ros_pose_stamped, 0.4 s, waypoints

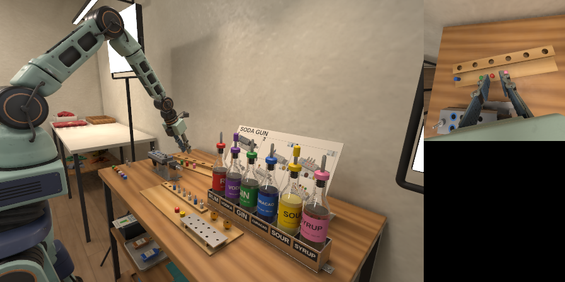R 640 161 115, 48 13 -87, 26 -97 0, 28. Base. Camera 63 -734 422, 63 74 -24, 77 -64 1
pose: {position: {x: 0.6401, y: 0.1615, z: 0.1151}, orientation: {x: -0.957, y: -0.127, z: -0.257, w: 0.035}}
gripper: {position: 0.0279}
base: {forward: 0.0000, left: 0.0000, turn_left: 0.000}

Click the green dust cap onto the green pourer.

pose: {position: {x: 0.6480, y: 0.2201, z: 0.0812}, orientation: {x: -0.952, y: -0.162, z: -0.255, w: 0.046}}
base: {forward: 0.0000, left: -0.0002, turn_left: 0.000}
